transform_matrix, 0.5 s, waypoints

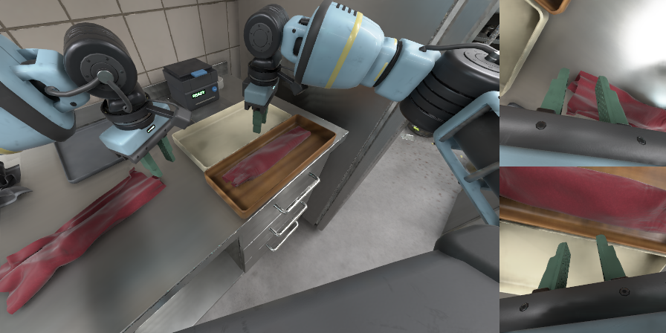R 594 -147 107, 6 1 -100, -81 58 -5, 34. L 504 100 108, 7 -1 -100, -81 59 -6, 35. Base. Head -14 49. Camera 199 -19 402, 64 -16 -75, -24 -97 0
right matrix: -0.578 -0.814 0.064 0.594 -0.815 0.579 0.006 -0.147 -0.042 -0.049 -0.998 0.107; gripper: 0.034
left matrix: -0.587 -0.807 0.065 0.504 -0.809 0.588 -0.010 0.100 -0.030 -0.059 -0.998 0.108; gripper: 0.035
base: 0.000 0.000 0.000
head: -0.247 0.850

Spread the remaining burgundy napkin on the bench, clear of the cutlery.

right matrix: -0.942 -0.336 0.011 0.602 -0.336 0.942 0.009 -0.086 -0.013 0.005 -1.000 0.094
left matrix: -0.945 -0.328 0.010 0.531 -0.328 0.945 -0.002 0.154 -0.008 -0.005 -1.000 0.094; gripper: 0.032
